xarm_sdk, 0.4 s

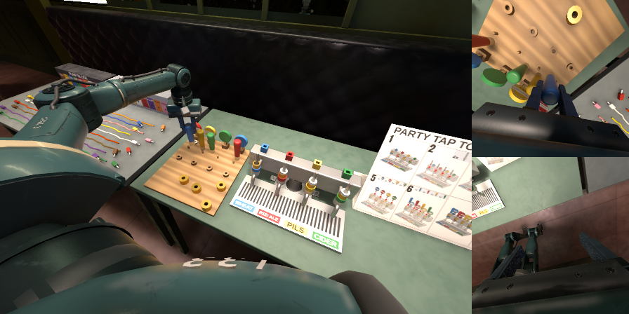R 309 -368 384, 0 0 -100, 0 -100 0, 110. L 508 505 141, 0 1 -100, -58 82 1, 29. Base. Head 32 45. Camera 98 43 586, 60 37 -71, 52 -85 0
right.set_servo_cartesian([309.2, -367.9, 383.6, 180.0, 0.0, 0.0])
right.set_gripper_position(850)
left.set_servo_cartesian([507.7, 505.4, 141.4, 179.6, 0.5, -144.6])
left.set_gripper_position(220)
base.move(0.0, 0.0, 0.0)
head.move(31.6, 45.0)

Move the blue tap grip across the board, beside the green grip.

right.set_servo_cartesian([309.0, -368.0, 383.9, 180.0, 0.0, 0.0])
left.set_servo_cartesian([508.2, 418.8, 120.7, 179.9, -0.1, -154.0])
left.set_gripper_position(1)
head.move(31.5, 45.0)
